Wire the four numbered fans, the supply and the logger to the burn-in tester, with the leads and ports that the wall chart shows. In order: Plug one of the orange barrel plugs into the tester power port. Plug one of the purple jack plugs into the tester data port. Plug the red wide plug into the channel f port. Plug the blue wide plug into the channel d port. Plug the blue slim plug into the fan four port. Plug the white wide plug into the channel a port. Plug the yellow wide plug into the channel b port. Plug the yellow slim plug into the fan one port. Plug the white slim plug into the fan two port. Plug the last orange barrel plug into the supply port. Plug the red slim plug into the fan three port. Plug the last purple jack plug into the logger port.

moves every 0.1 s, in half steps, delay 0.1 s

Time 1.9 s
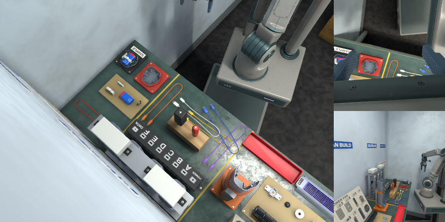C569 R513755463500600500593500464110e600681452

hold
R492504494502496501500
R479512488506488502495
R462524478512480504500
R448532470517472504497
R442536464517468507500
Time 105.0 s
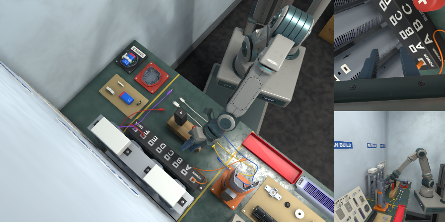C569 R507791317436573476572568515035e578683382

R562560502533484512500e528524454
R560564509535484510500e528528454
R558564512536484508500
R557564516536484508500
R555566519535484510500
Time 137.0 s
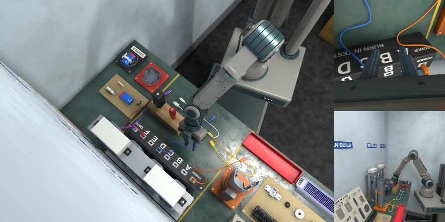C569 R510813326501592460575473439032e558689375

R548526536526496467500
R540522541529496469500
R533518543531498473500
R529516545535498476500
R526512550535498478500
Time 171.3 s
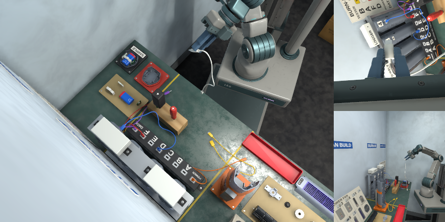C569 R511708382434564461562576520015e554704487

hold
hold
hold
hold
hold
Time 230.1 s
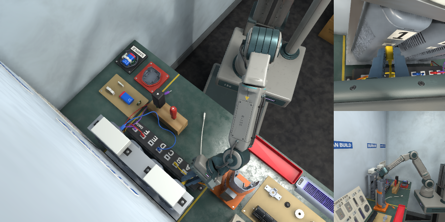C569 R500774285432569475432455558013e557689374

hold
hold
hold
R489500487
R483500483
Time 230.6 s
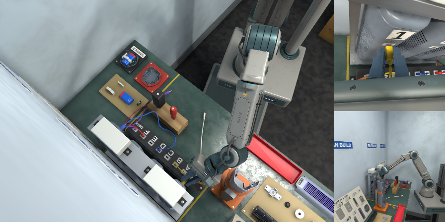C569 R500774284435571473431459559013e557689375

R482500480
R489500487
R496500495
R502500504
R504500505
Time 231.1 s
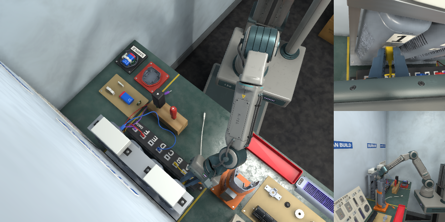C569 R499774284435570472430459559013e556689375

hold
hold
R502500504501500498519
hold
hold
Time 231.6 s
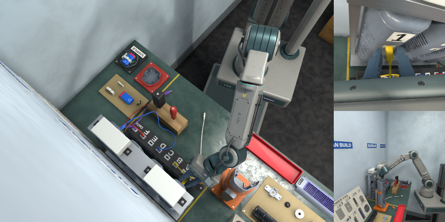C569 R500774284435571472430459559032e557689376

hold
R509494509
R520482524
R536470543500502500500
R546464560498504499500
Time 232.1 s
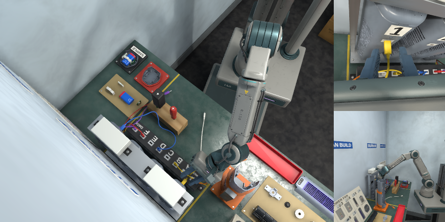C569 R505770290435571472430459559032e559686380

R540474568498512499500
R518494572497526498500
R497516569495536497500
R488528568495542497500
R487528567495542497500
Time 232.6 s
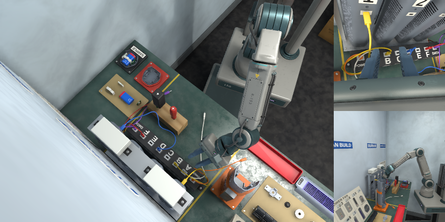C569 R507771307431571487447463577032e565681388

R486528564495542497500
R489530563494542498500
R492530563494542498500
R492528563496540499500
R491528560494540501500
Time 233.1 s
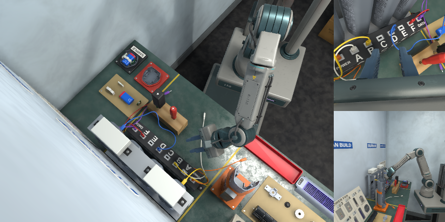C569 R505778323431572508477468592032e564682387

R494530560494542501500
R495530558494542501500
R498530558494542501500
R499530556495540504500
R502530553495540504500
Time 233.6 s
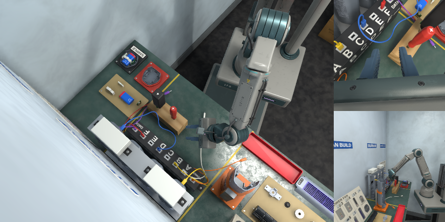C569 R504784336436572527508472596032e562683384

R503532551495540504500
R505532548497542505500
R507534545497542505500
R511532540498540506500
R511532540498540506500
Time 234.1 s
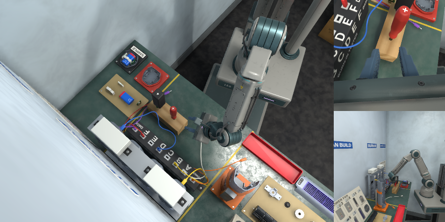C569 R506793348445570546543476587032e560687378

R514534535500540507500
R517534532500540507500e479526468
R521536529501540508500
R522534528502540511500
R525534523504540512500
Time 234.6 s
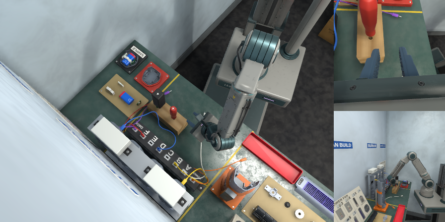C569 R510801356459566563572480567032e556693370

R526534519504540512500
R525536520504540512500
R528536520505538513500
R529534518505538513500
R528534515505538513500
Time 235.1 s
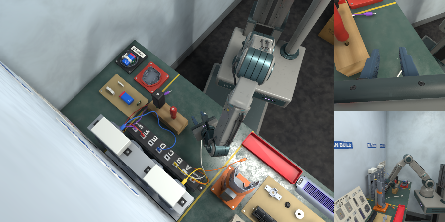C569 R518811362478559578593489535032e553701360

R530534514508538513500
R531534512508538513500
R529542511508534513500
R523556509506528512500
R517564507504520508500
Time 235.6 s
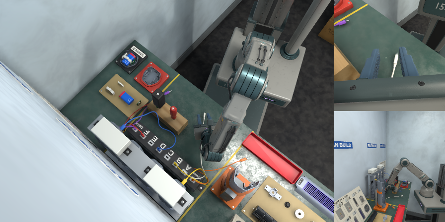C569 R525822364495551586600498506032e550712351

R508560503
R502542501499504502500
hold
hold
hold
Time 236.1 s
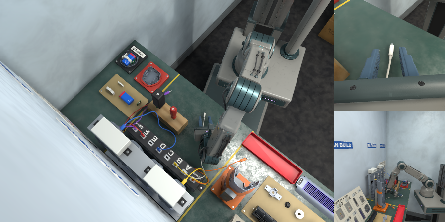C569 R525829365498551586600500503032e548719347

R500500500
R500502503500500500490
R501508513
R503514524500502500497
R501518526
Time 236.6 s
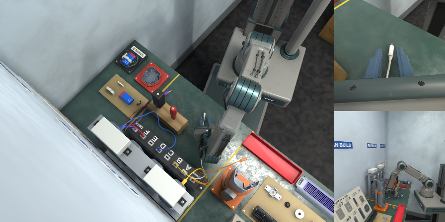C569 R525830367498551586600500503019e547719347

R500522520500502500500
R501522513
R501520508
R499510504
hold
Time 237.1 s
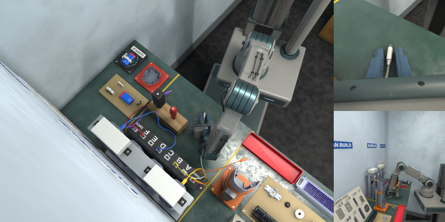C569 R526835370499551586600500502019e546722346

R499502502500500500481
hold
hold
hold
hold
R499502502
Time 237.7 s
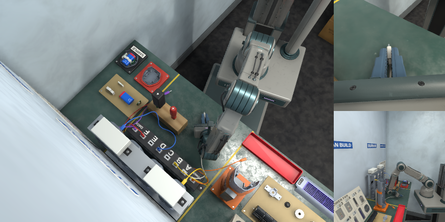C569 R526835370499551586600500502007e546722346

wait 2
R499480502
R499456502498498499500
R496436499498490496500
R493436495501480491500
R489452492502470487500
R488468489503464485500
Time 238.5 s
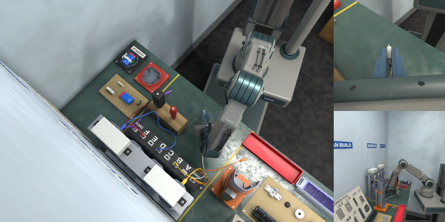C569 R524822369491552585599494514007e550711352

R485478490502462484500
R486480488502462484500
R486480488503462485500
R488480486505462486500
R487480484505462486500
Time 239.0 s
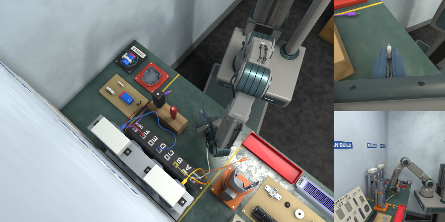C569 R521817366471553580587481545007e554706355

R486480485505462486500
R486482485506462485500
R487482484506462485500
R487480481508462486500
R487478481508462489500
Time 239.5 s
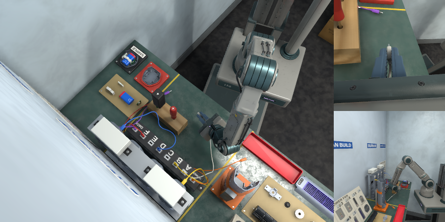C569 R518813363455554571567469567007e557701359

R488478479510462490500
R486480478510462490500
R487480476513462489500
R487478476514464490500
R487476474515464493500
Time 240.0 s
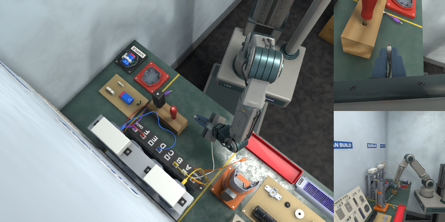C569 R514807357437553557536456582007e560696363

R485476472516464494500
R485476472517462497500
R486476471518464498500
R486474471518464498500
R488474469520464500500
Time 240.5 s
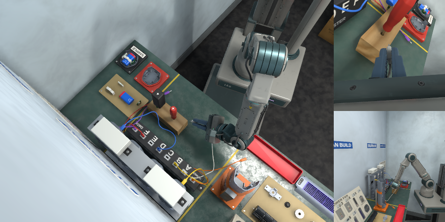C569 R511801349423549542508442581007e563694366

R488474469522466503500
R488474469524466505500
R488474469524468507500
R488472469524468507500
R489472467523468509500
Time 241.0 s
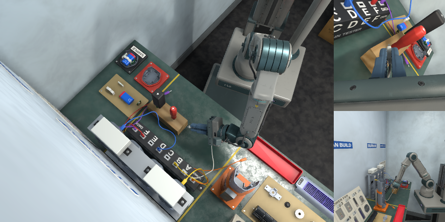C569 R508795343413540528490429569007e565693367

R489472467525468510500
R490472469525470513500
R493472465525472513500
R493472465524472515500
R492472467526472516500
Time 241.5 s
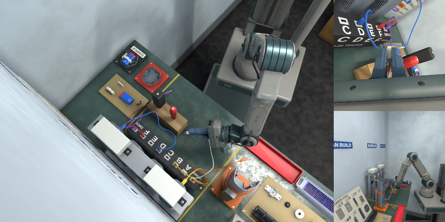C569 R505788334404527511481414548007e567692367

R492472467526472516500
R496472465524472517500
R497470466524472517500
R497472466525474520500
R496472465525474520500
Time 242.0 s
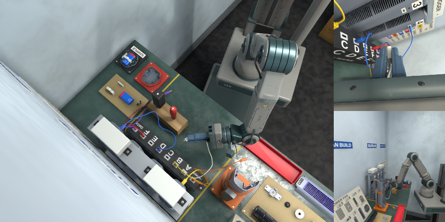C569 R504781326401513491485404524007e569692366

R497472463525474520500e496502499
R487472459525476520500
R474476454522480518500
R456484451513486512500
R445492456507492507500
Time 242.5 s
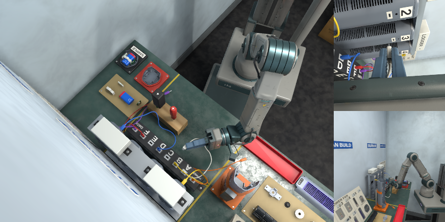C569 R500775315404500473499400502007e567694365

R440498460
R442498464
R450498470
R461498475
R476500485
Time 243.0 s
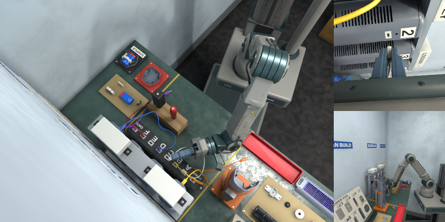C569 R486774306404499471501400501007e562697361

hold
hold
hold
hold
R491500496502498497500
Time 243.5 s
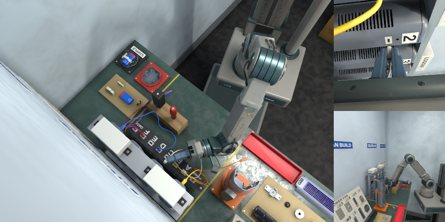C569 R484774304404499471501400501007e561698361

R481498492503496495500
R480498490
R487500491
R491502489501500498500
R491500489
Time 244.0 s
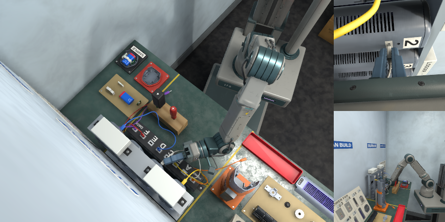C569 R481774302405502469498400499007e560698362

R491500491
hold
hold
hold
R489500485
R485500480
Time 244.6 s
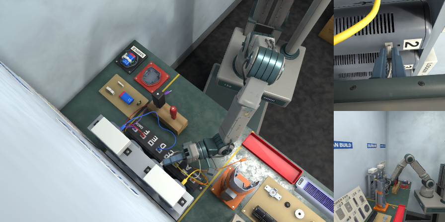C569 R480774302405502470498400499007e560698361

R485500480
R490500486
R497500493
R503500500
R503500502
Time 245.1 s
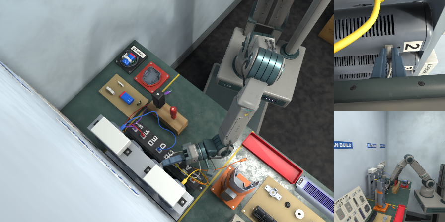C569 R480774301405502470498400499007e560698361

hold
hold
R504500501500500500525
hold
hold
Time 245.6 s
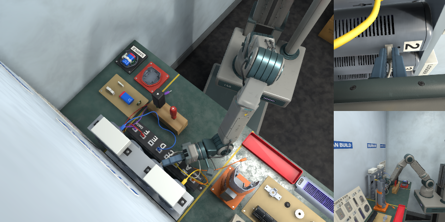C569 R480774301405502469498400499032e560698361

hold
R502500501
R523500509
R548498519
R569492534
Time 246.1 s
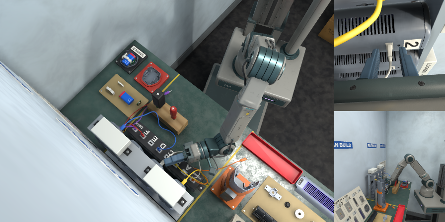C569 R486774304405502469498400499032e562697362

R577488547
R578480563500500500500e530460548
R574480568501498496500
R562492554509494484500
R552510530516490474500
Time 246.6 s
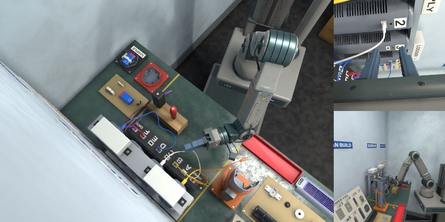C569 R504771318406510466492400495032e569687375

R540522509519488467500
R534528500520486465500
R531530498519484467500
R534530497519482467500
R535528496519478467500
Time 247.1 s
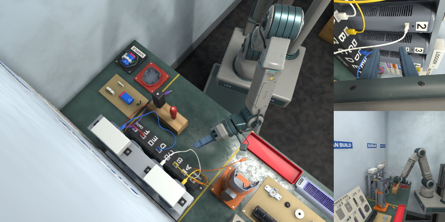C569 R513777318417538459468408478032e572680389

R538526495518476468500
R537528497518476468500
R540528496516476470500
R540526496516474470500
R538526498515472472500
